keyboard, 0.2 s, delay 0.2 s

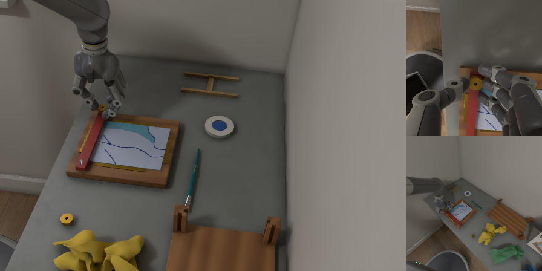R -221 842 978, 0 100 0, 100 0 -9, 21, tips 0 -21 175, 30 16 176, 0 24 179, -30 18 176. Base. Camera 905, 4 69 72, 100 -6 0

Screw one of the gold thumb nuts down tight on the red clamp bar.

> d1 w1 e24 x15
